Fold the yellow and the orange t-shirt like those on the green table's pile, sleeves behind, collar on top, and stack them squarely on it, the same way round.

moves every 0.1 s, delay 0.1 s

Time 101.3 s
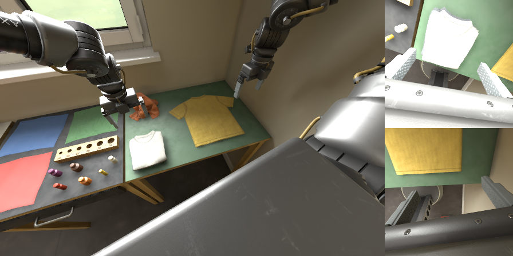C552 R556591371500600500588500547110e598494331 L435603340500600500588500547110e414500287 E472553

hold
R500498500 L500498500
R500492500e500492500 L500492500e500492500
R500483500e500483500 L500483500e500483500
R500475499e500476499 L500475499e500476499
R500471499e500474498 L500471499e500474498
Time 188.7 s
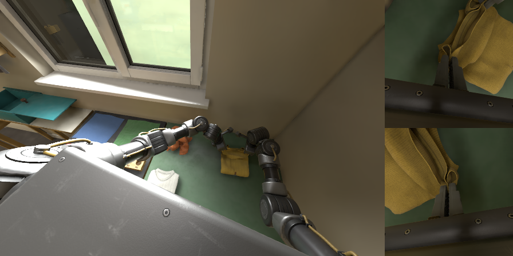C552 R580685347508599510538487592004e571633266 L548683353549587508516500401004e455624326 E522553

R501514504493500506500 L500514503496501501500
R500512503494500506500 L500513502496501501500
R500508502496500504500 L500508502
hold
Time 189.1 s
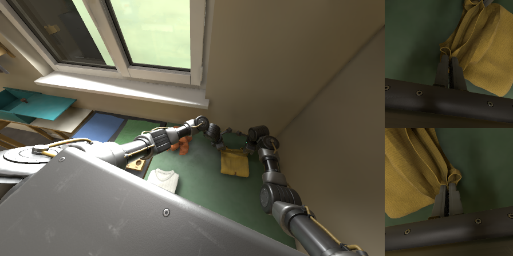C552 R580690349500600501539499592004e572628273 L548689355548588502515494401004e458622327 E522553

hold
hold
hold
hold
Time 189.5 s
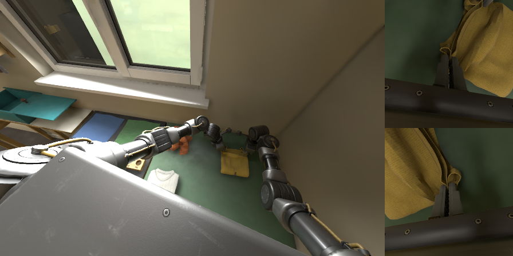C552 R580691350499600499539501592004e572627275 L548690355548588501515494401004e459622327 E522553

hold
hold
L500500500
R500499500500500501540 L500500500500500500540
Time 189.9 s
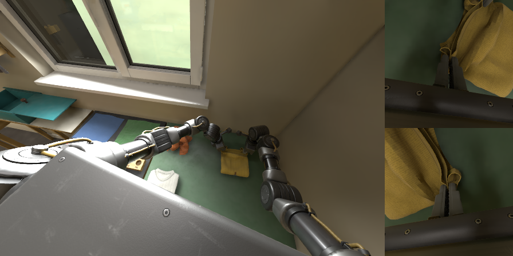C552 R580691349499600499539501592004e572627274 L548690355548588501515494401004e459622327 E522553

R500498501498500502540 L501499501498501500540
R500497503496500504540 L502497503497501500540
R500496506495500506534 L503496505496501500532
R501496507494500507500 L502496505495501500500
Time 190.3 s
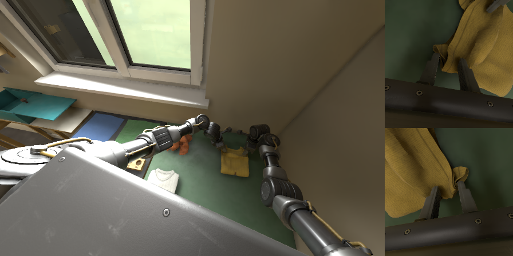C552 R580690350494600495539507592044e572624279 L549689356548588498514490401048e461620328 E522553

R501496506495500507500 L502496504495501499500
R501496504496500506500 L501497503496501499500
R500497502
R500498501499500501500
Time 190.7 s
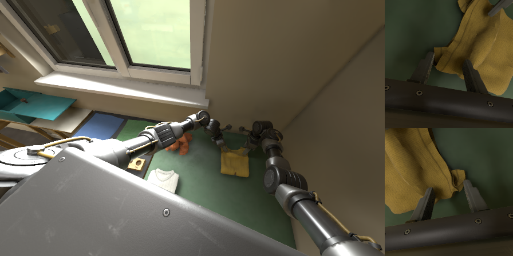C552 R580689352486599490538515591052e574618284 L549688357549587493512485402052e463617330 E522553

hold
hold
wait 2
R500502501500500500506 L500501501500500500506
R500503502 L500503502
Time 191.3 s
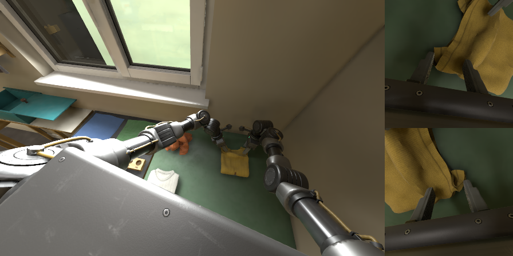C552 R580689352486598489538515591052e575617285 L550688357549587493512485402052e464617330 E522553

R500504502 L500505503
R501505502 L500506503
R501507501 L499507502
R500508500 L499507501
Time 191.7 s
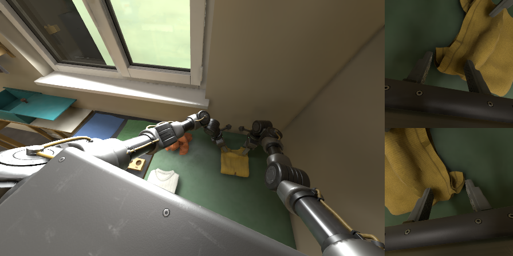C552 R581691353486598489538515591058e576614287 L550690358549587493512485402058e465616330 E522553

R500509500 L499508500
R500508500 L500508500
R500508500 L500508500
R500508500 L500508500
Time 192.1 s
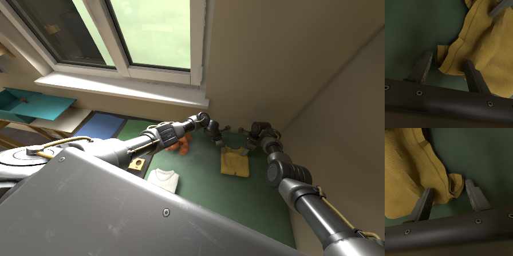C552 R581694353486598489538515591058e576613288 L549693359549587493512485402058e466616330 E522553

R500506500 L500507499
R500505500 L500506499
hold
hold
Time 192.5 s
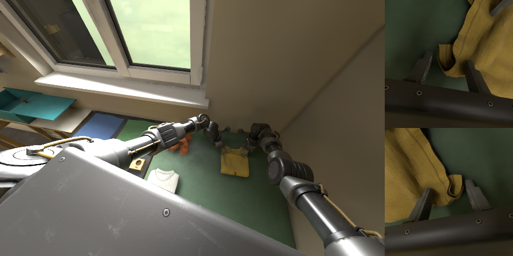C552 R581696353486598489538515591057e577611290 L549696358549587493512485402058e467616329 E522553

hold
R499501498498500501490 L500501498498500500490
R497501496496500502500 L500501496496500500500
R497502495 L500501495496500500500
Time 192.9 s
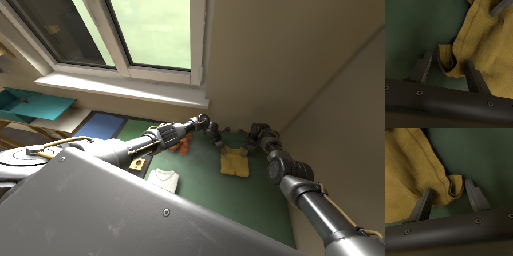C552 R581696353486598489538516591058e577610291 L549696359549587492512484402058e468616330 E522553

hold
hold
hold
hold
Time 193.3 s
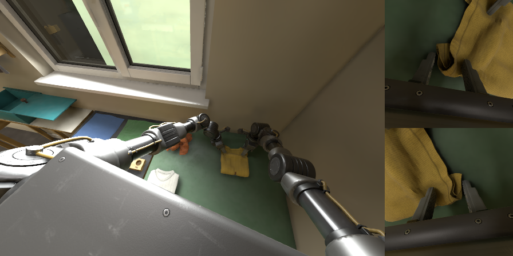C552 R580696353485598487538518591048e577608292 L549696358549587490512482402048e468616330 E522553

hold
R498501496497500501490e493498503 L501501496496500500490
R497501492494500503500e488493506 L501501494494500499500
R496501492e490494507
R497501494497500502497e495497503 L501501497497501499497
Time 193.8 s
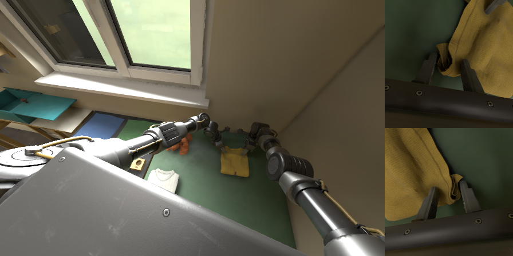C552 R580696352484597484538521590038e575607293 L550696357549586487513478403038e470615330 E522553

hold
R499501498
L501502498
hold
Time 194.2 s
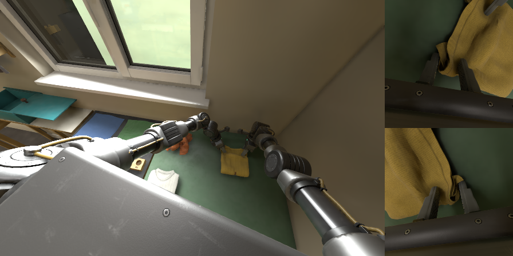C552 R580696351483597482537524590035e574606294 L550696356550585485512476404035e471614330 E522553

hold
R499501497500499500490 L501501496500500500490
R499501496 L501500494500500500490
R498501496499500500500 L501500494
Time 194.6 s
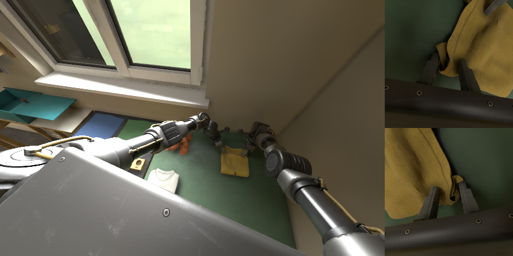C552 R580696351483597482537524590035e574607293 L550696356550585485512476404031e471614330 E522553

hold
hold
hold
hold
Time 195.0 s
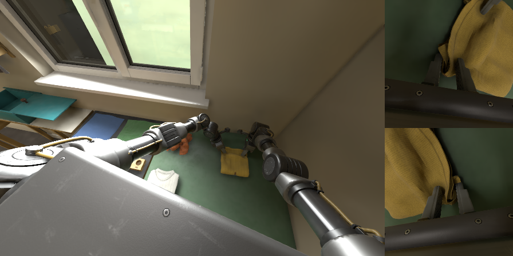C552 R579697350483597481537524590026e573609292 L550696355550585485512476404025e469615329 E522553

hold
hold
R499500498500500500490 L500500498500500500490
R499499496 L501499496
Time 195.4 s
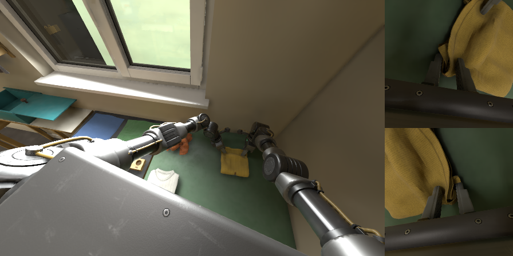C552 R579696350483597481537524590026e573609292 L550695355550585485512476404025e469615330 E522553

hold
R499500498 L500499498
hold
hold
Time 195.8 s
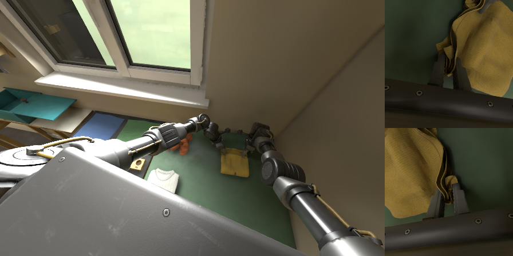C552 R579696349483597481537524590016e571613290 L550695353550585485512476404015e469616329 E522553

hold
hold
hold
R499500498501500500492 L500500499500500500492
R499500497501500500492 L501500498500500500492
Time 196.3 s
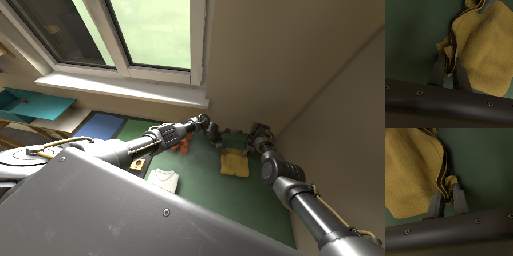C552 R579696349483597481537524590016e571613290 L550695353550585485512476404015e468616329 E522553

R499500497500500500492 L500500497500500500492
hold
hold
hold
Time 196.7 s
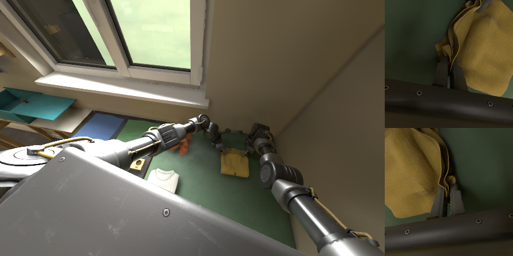C552 R578696348483597481537524590008e571615288 L550695353550585485512476404006e468617329 E522553

hold
hold
hold
R501498500501500498500 L500497500501500501500
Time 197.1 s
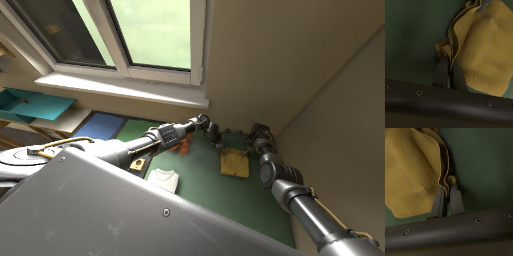C552 R578696348483597481537524590008e571615288 L550695353550585485512476404006e468617329 E522553

R501494499502500496500 L500494499503500501500
R500490498504499493500 L500489498504499501500
R499487497505499492500 L500486497505499501500
R498484496505499491500 L500482496506499500500
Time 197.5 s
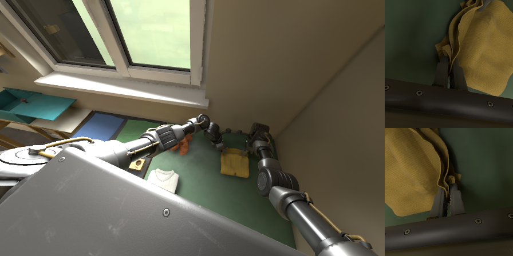C552 R578693347489598484538519591007e568620283 L550692352549587489513480403006e465619328 E522553

R499482496505500490500 L499483496507499500500
R499483496505499490500 L499483497507499501500
R499485497505499491500 L500484497506500501500
R499487497504499493500 L500487498505500501500
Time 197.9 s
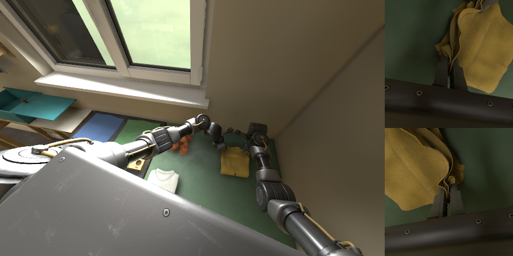C552 R578687346502600491539507592007e567628275 L550685351548588497514489402006e460622327 E522553

R500489498503500494500 L500490498504500500500
hold
R500498500 L500498499501500500500
hold
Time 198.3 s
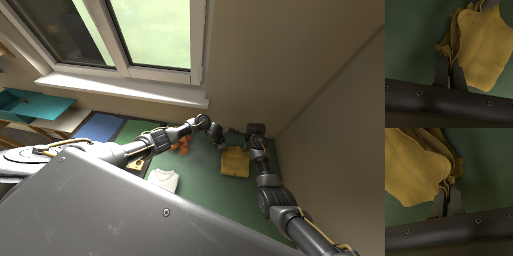C552 R578683345509600495539501592007e569630271 L549682350548588501514493401006e458623326 E522553

hold
hold
R500495498503500500500 L500495498502499500500
R499490495506500500500 L499490496504499499500
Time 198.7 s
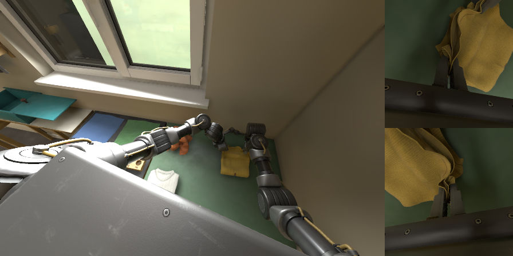C552 R578683345509600495539501592007e569630271 L549682350548588501514494401006e458623326 E522553

R499487492508500500500 L498486493505499499500
R498486491508499500500 L498485492506499499500
R498484490509499500500 L498483491507498498500
R498483489510499500500 L498482490507498498500
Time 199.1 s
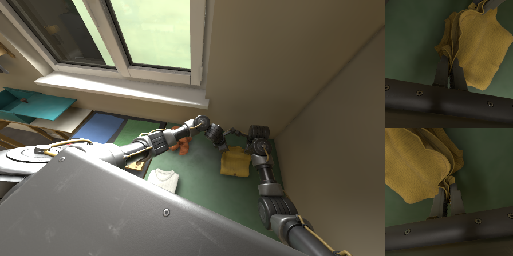C552 R577678343508599506538491592007e569634264 L549677348549587509516501401006e455624325 E522553

R498481488511500500500 L498481488507498498500
R497479486511500500500 L498479487508498498500
R497478483512500500500 L497478484508498497500
R497478482512499500500 L496477483507498497500
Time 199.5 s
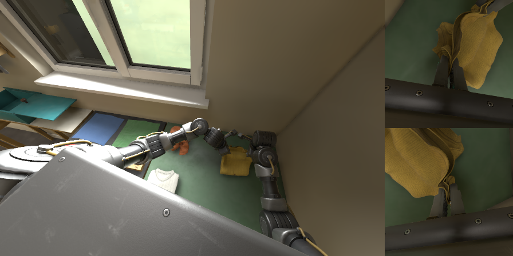C552 R577670337508598520538478590007e570639254 L548669343551584519519510402006e451627322 E522553

R497478481512500500500 L496477482506499497500
R497479481511501500500 L497478481506499497500
R496481481510502501500 L497481480505499497500e497505494
R496482481509502501500 L497482480504499496500
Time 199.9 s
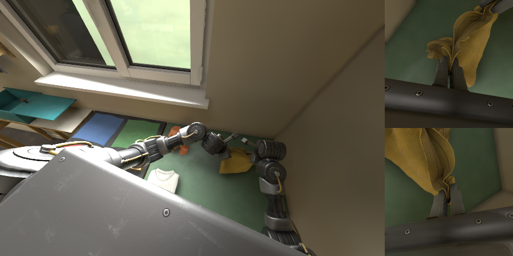C552 R575661330508593536538464585007e570643242 L547660336554580527521518404005e449630319 E522553

R496484481509503502500 L496484482504499496500
R496486483508503502500 L497485483503500496500
R497488485506503502500e505503480 L497487484502500496500
R498489486505502501500e507501483 L498489486501500496500
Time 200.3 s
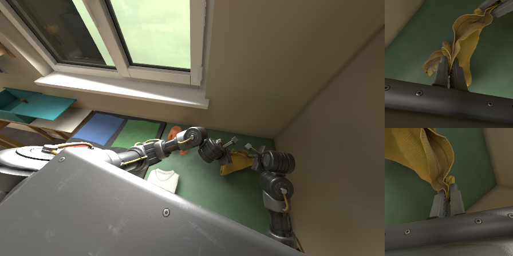C552 R574655323508588546542455579007e569646232 L545654329558575531523521405005e448632316 E522553

R498491487504502501500e505501484 L498491487501500496500
R498492489504502501500 L498492489501500497500
R498495493 L498495492
hold
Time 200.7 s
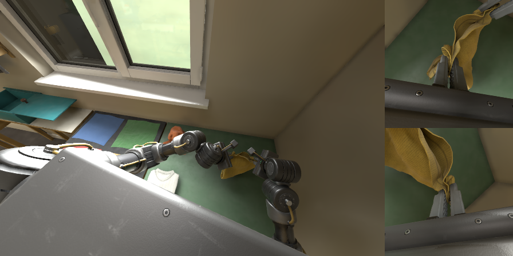C552 R573652318508586551545452575007e571646225 L544651324561572532524521405005e446634314 E522553

hold
hold
hold
hold
